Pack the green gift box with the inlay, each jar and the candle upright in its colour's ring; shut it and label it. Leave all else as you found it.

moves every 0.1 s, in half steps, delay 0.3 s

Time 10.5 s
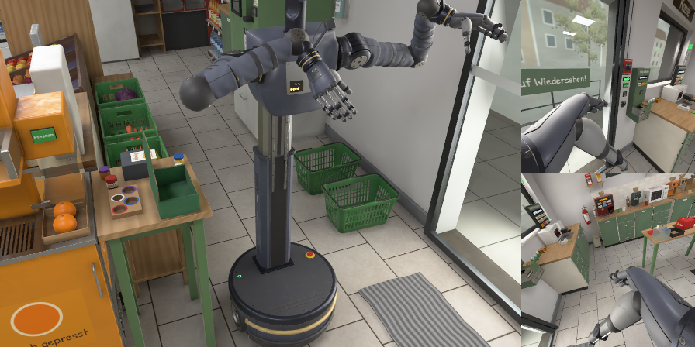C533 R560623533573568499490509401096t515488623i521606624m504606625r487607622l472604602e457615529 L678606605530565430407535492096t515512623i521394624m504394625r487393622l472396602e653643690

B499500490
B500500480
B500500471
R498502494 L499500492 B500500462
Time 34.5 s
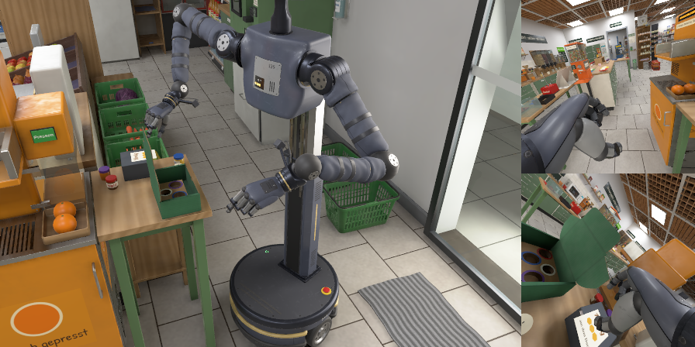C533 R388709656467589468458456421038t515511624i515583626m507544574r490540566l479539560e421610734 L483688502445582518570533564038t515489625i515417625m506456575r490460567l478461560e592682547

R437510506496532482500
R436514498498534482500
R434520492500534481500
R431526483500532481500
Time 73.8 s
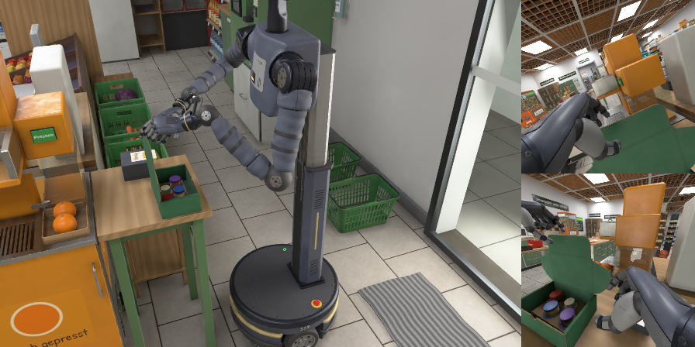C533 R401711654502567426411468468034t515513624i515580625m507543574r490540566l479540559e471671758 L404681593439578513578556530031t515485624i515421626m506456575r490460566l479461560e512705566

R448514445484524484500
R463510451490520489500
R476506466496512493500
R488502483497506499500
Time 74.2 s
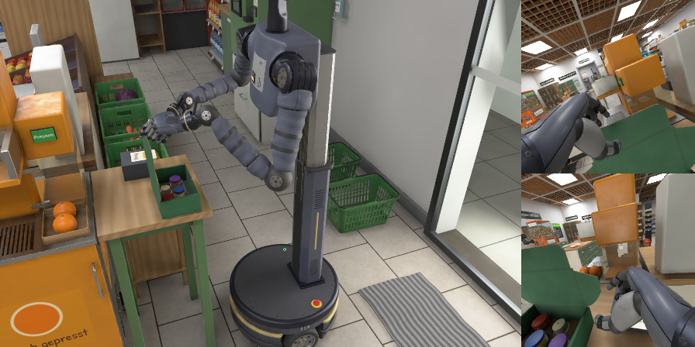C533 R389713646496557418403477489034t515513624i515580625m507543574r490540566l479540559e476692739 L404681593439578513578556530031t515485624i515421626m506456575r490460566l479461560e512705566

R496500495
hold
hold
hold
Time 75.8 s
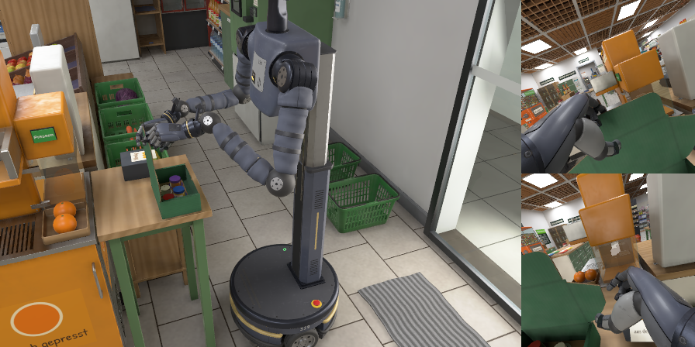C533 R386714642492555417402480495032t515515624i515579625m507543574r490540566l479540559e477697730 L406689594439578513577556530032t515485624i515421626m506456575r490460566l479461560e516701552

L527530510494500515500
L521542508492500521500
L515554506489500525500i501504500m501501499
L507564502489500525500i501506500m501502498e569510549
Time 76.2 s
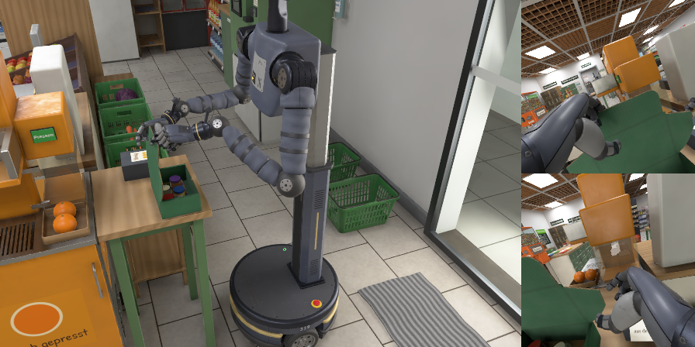C533 R386714642492555417402480495031t515515624i515579625m507543574r490540566l479540559e477698730 L413691596433573511573563528033t515485624i515419625m506456575r490460566l479461560e526703555

L497568497491500524500e552508548
L489560493493500523500i501511500m501502498e528504535
L490552495495500516500i500514500e509502516
L493544498i500516500e494498494
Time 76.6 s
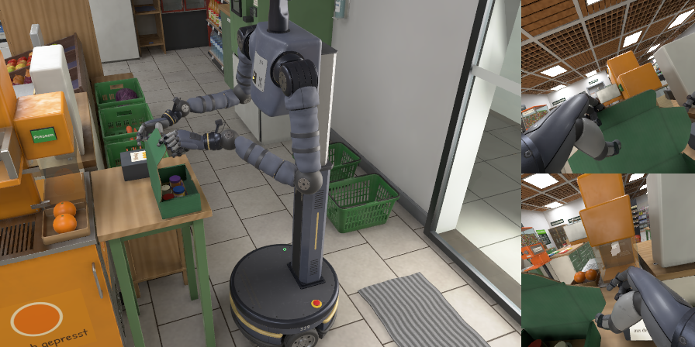C533 R386714642492555417402479495031t515515624i515579625m507543574r490540566l479540559e477698730 L416698597419558505558579522035t515485624i515414625m506456574r490460566l479461560e540705564

L498516494504502494500i500513499m499499501e497498491
L506480487513500483500e506496492
L513454481522500476500e504494480
L516448478525502475500i500503500e489486449
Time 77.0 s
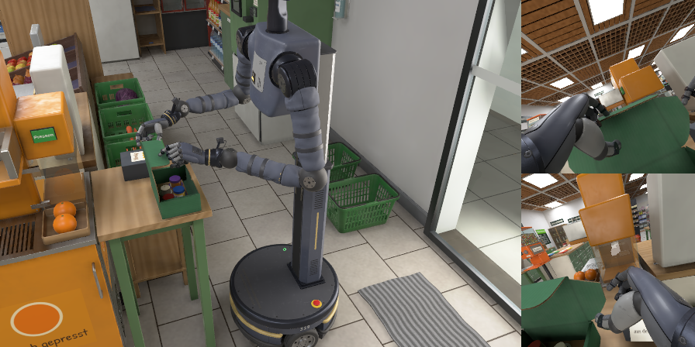C533 R386714642492555417402480495031t515515624i515579625m507543574r490540566l479540559e477698730 L415706597414551504550584520030t515485624i515424625m507457573r490460566l479461559e541705565

L517456469527502474500i500501500
L519478449532502477500i500499501
L521496428534502481500i500498501
L523506408535502486500i500497500
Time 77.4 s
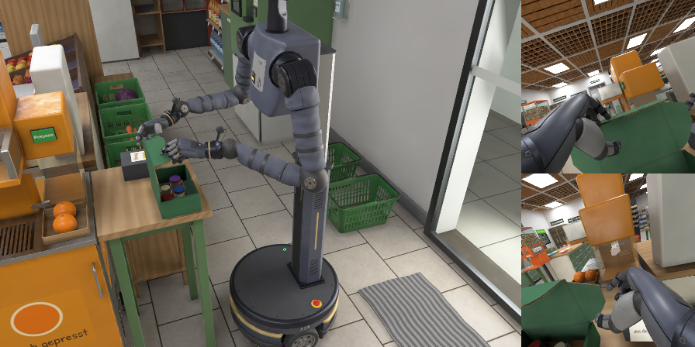C533 R386714642492555417402480495031t515515624i515579625m507543574r490540566l479540559e477698730 L418697593422562513562572531028t515485624i515428625m506457574r490460566l479461559e540702556

L521510398537500490500i499498500e541434415
L514516407537500490500i499497500
L500524424537500490500i500497500
L486542446537500490500
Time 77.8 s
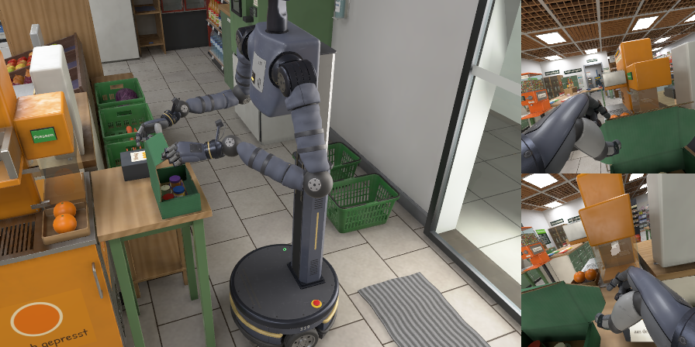C533 R386714642493555417402480495031t515515624i515579625m507543574r490540566l479540559e477698730 L422697577431566530571554546029t515485624i516425625m506457574r490460566l479461559e546691538

L475556464534498489500i500499500
L472566473532500489500
R499500498 L474562479527500491500
R503500491 L482540495515500495500
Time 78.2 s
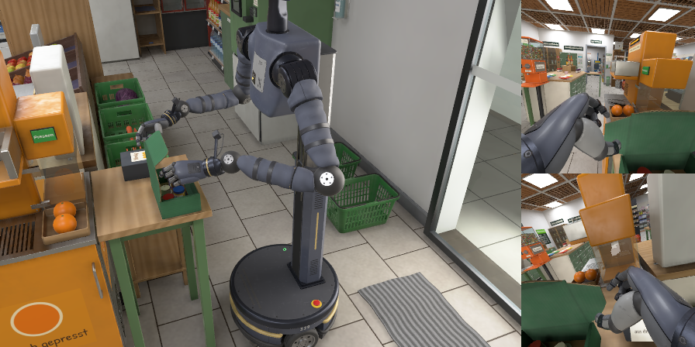C533 R386714641492555417402480495031t515515624i515579625m507543574r490540566l479540559e477698730 L422704563436561547574534558031t515485624i515422625m506457574r490460566l479461559e547684530

R511500482 L489516516508500498500
R522500470 L493504536
R529498465 L496500546
R532498477499502498500 L508500537498498501500
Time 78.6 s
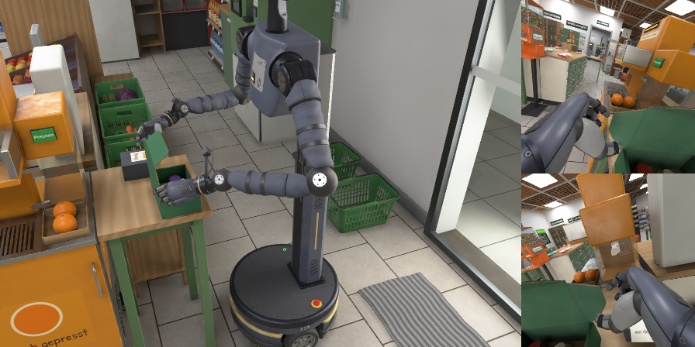C533 R386714640493555417402480495031t515515624i515579625m507543574r490540566l479540559e478699728 L417714561439555557576520562031t515485624i515422626m506457574r490460566l479461559e542686530

R532500494499504498500 L519500525500496500500
R530500501500504500500 L524502522500494500500e523512526
R528500497498506501500i500499500 L520498523501494502500e523516532
R528500491497510499500 L513498527503490501500e521528550
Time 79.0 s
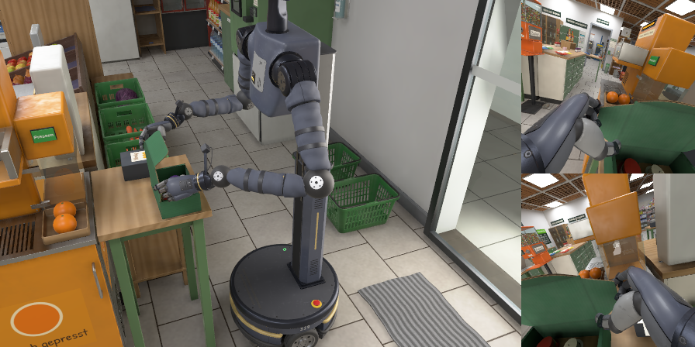C533 R392714635492555417402481496031t515515624i515579625m507543574r490540566l479540559e485702722 L417714569439555556575520563031t515485624i515422626m506457574r490460566l479461559e543691537

R529500484497514499500 L509498535504486501500e518536568
R530500477496516499500i500497500m499500500e562512440 L507498540503484503500e515540584
R531502473495518497500i501494500e558506441 L503500541503482503500i501505499
R528502470495518497500i501491500e556504440 L501502542504482501500i502509499m500500501
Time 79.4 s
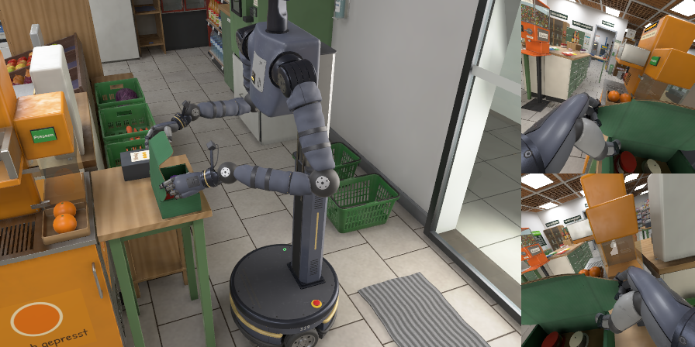C533 R397714635487554417402481503032t515515624i515582625m507544574r490540566l479540559e496705715 L421714572434554552570519568033t515485624i515419626m506456574r490460566l479461559e548695546

R524502469497514499500i502489500e547500445 L498500539504486501500i502509499
R518500473497508499500i502491500e531500460 L497500530503492501500i502507500
R510496484501498502500e502500499 L497496516498502501500i501506500
R492488515505484509500i501494499e447496581 L505488482491516503500
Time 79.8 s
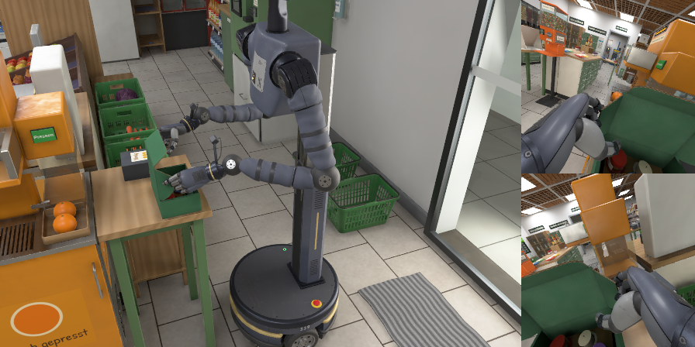C533 R403714630475552418403482518032t515516624i514581625m506543574r490540566l479540559e508705703 L422714580427552544560518578032t515485624i514419625m506457574r490460566l479461559e551702566

R476480542509474514500e402480644 L512478452485526505500i501505500
R468480555511468515500e382458661 L514478439480530504500
R464484552511466515500i500499500e379434649 L510482440480532504500i501501501
R464488545512466517500i500503501e375414634 L504490442480534504500i500498501
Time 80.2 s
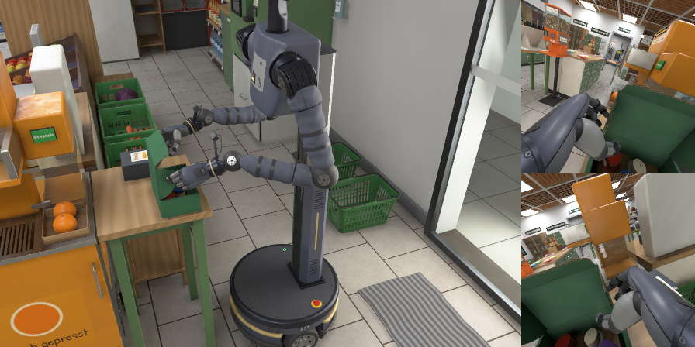C533 R403712631477553418403478513029t515516624i515575625m506544574r490540566l479540559e500704716 L423713579428553546563522574030t515485624i515424625m506457575r490460566l479461559e551699556

R465492535512468517500i499504501e371396612 L498494448480534504500i499496500
R467494521512468517500i499504500e366388586 L491496459480532504500
R465494509511470515500 L482494472480530504500
R467494496511474513500i500501500 L472494486484526503500i500499500
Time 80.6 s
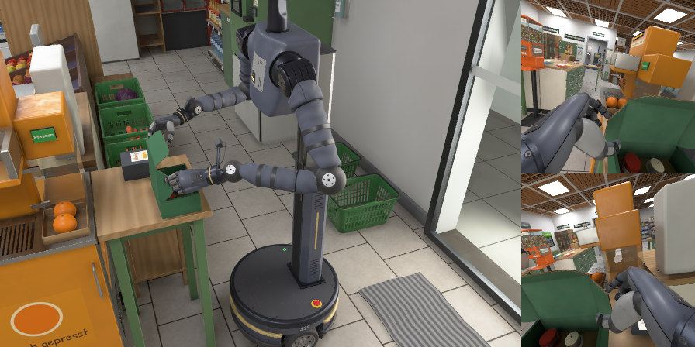C533 R396709641490558419407466487029t515516624i516576625m506544574r490540566l479540559e474687744 L425709567438558554578534553030t515485624i516425626m506457575r490460566l479461559e549682529

R472492484508476512500 L465492497486524502500
R476492472508478512500 L461492504486524502500
R476492459508476512500 L454490513484524503500
R482492451509478510500e428458460 L454490519486520502500
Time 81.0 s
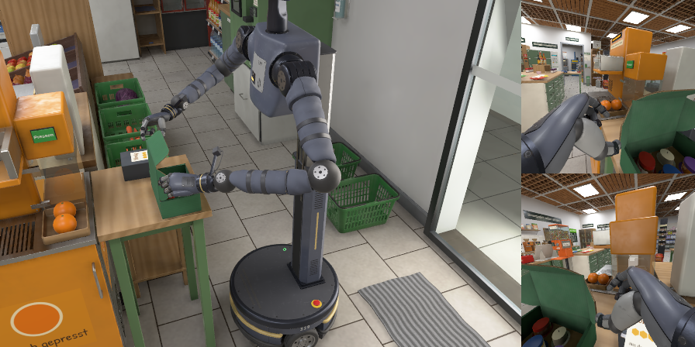C533 R390708641500563423416458466030t515516624i515579625m506544574r490540566l479540559e449666751 L420708563448563558586541531031t515485624i515422625m506457575r490460566l479461559e538671516

R500494462508490504500e474494477 L475494527495508497500
R527500472503502495500 L501498535503498495500
R540500481500506494500 L514498542504494494500
R540498481501506496500 L513496540503494497500
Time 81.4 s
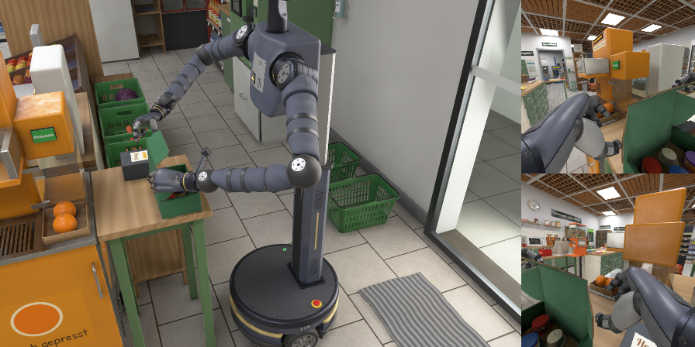C533 R385707633507568427426455451030t515516624i515579625m506544574r490540566l479540559e436658745 L411707565456568558588545513031t515485624i515422625m506457575r490460566l479461559e524664512

R528498476t502499500 L504498539
R521502474500498500500 L499502534498502501500
R524506484499490509500 L507506527494508506500
R532512496497484516500t503500500 L521512525492516513500t503500501
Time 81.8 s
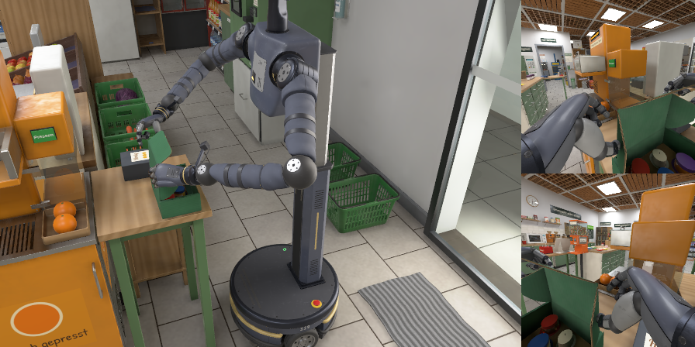C533 R393707628507568427422458454031t513515624i515578625m506544574r490540566l479540559e442667744 L414707574456568559589542518031t513485624i515422625m506457575r490460566l479461559e525668514

R537518505497482522500 L531518524489520518500
R538520506497480522500t503499501 L532520521487520519500
R534526508498482520500 L531524517489518516500t503499500
R528528508499484517500 L526528515490516514500
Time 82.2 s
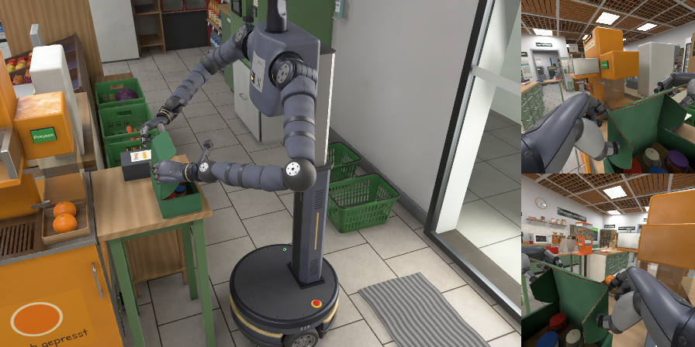C533 R398709626507568427430452448031t514515624i515578625m506544574r490540566l479540559e442668745 L416709579457568559587548508031t514485624i515422625m506457575r490460566l479461559e527671516

R527532506498486513500t502500500 L523532513491514511500
R523530505498486513500 L521532514491514511500t502500500
R522534503498486513500 L519536513491514511500i500502500
R520536502499486515500 L516538510493514511500t501501500
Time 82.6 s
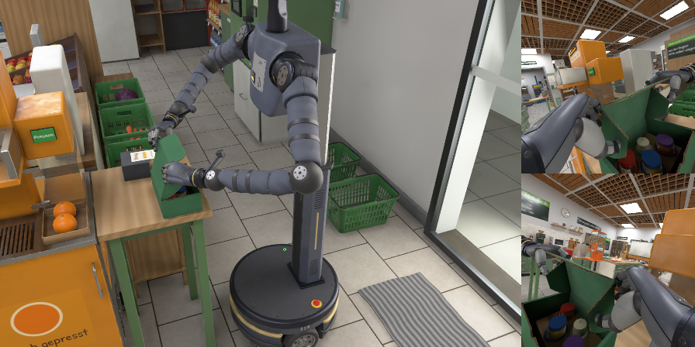C533 R405714628507568427445442440032t516514625i515579626m506544574r490540566l479540559e442667745 L422714582456568558581558493031t516484625i515420625m506457575r490460566l479461559e531675519

R518538503498488513500t501501500i500498500 L513538508493512511500
R513534502499490511500 L509534508492510509500i500503500
R506520500500494506500 L506522504496506506500
Rt501502499
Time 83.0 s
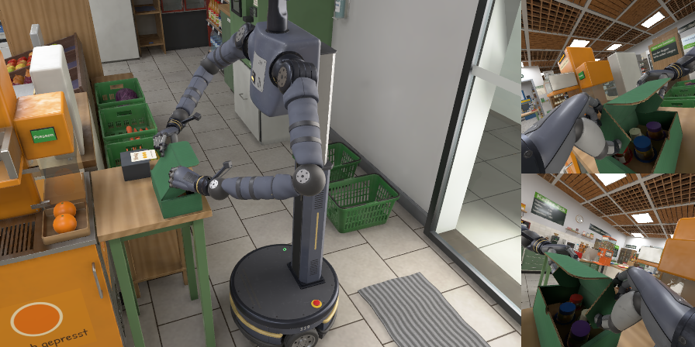C533 R409721629507568427458436436033t516514625i515579626m506544574r490540566l479540559e442669743 L426721585457568559575564481032t516485625i515420625m506457575r490460566l479461559e533679523

Lt500499500i500503500
R500500500 Lt500496500i501505500m500500499r500500499
Rt500501500i500499500 Lt500494500i501506500m500500498r500500498l500500499
R499502503508498498500 L508496491t500498500i500503500m500500499r500500499
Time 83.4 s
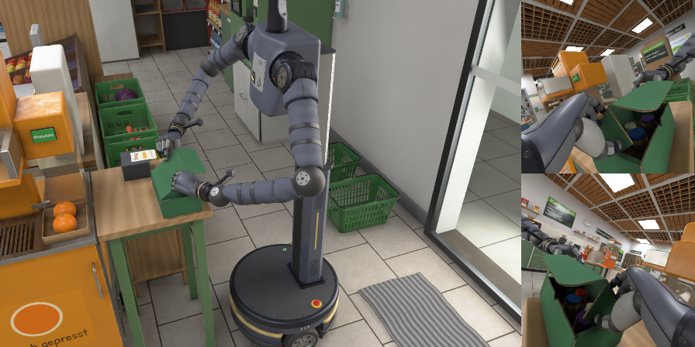C533 R410725629507568427463434435033t516514624i515579626m506544574r490540566l479540559e442670743 L427725585456568559571566477032t516486625i515420625m506457575r490460566l479461559e533681524

R499504509519494494500 L517488480t501502500i500499500m500500501r500500501l500500501
R499504509519494494500i500499499 L523470482l500500501
R501504508513498496500 L526450496498498501500t501502500
Rt500499500 L528424508494496502500t500501500
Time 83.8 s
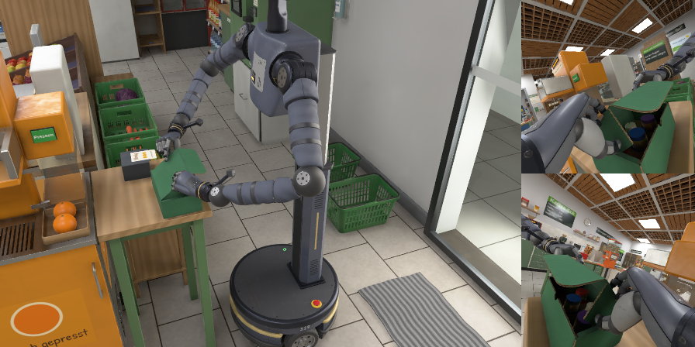C533 R410725630508571430462437432033t515514624i515580626m506544574r490540566l479540559e439667743 L428724584456568558571566477030t514484625i515421625m506457573r490460565l479461559e535679523

Ri501495500 L530406515491494503500
Ri501493500 L530414520489494506500t499500500
L530438526489494506500
Ri500491500 L514466554491496505500
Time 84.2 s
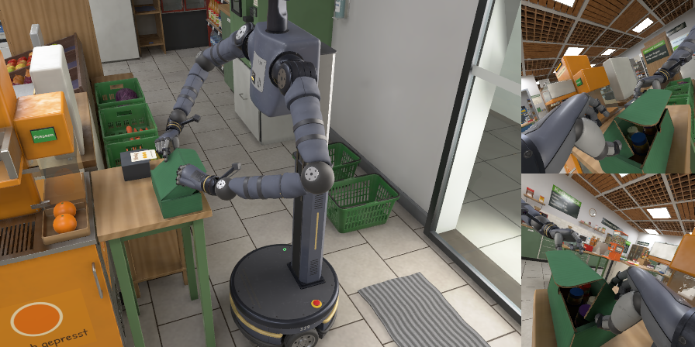C533 R410725631512576436462443427035t515514624i515584625m506544574r490540566l479540559e437664743 L434712583454570556571566476033t516486625i515420625m506457574r490460566l479461560e541670517

L495490588493496504500
Ri500490500 L482504607495496504500e444566533
L477508611e434570543
Ri501491500 L474508612496498501500e430572555
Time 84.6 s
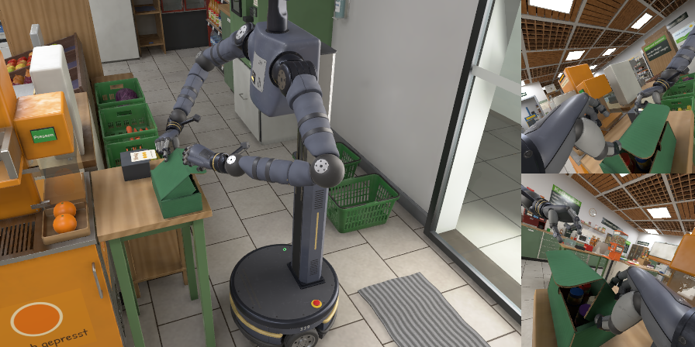C533 R410725631512576436462444427035t515514624i515583625m506544574r490540566l479540559e437664743 L438701592450572548570566474033t515486625i515420625m506457574r490460566l479461560e541671518

Ri501491500 L474512607496498501500e433572566
L478518587
L482524561
R492500502504498501500 L486528534
